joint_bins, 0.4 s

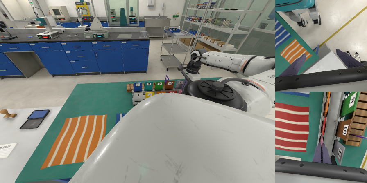R joints 87 136 -98 99 -89 80 -69, 64 -665 96, 0 0 -100, 53 -85 0, 3. L joints 128 40 -101 103 -59 97 -118, 405 173 338, 0 0 -100, 0 100 0, 128. Torso joints 394. Base. Head -62 42. Camera 109 -74 550, 35 -66 -67, -88 -47 0

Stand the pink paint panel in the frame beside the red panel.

129 127 123 126 127 124 128 0 128 127 128 128 128 128 128 255 128 128 128 128 128 128
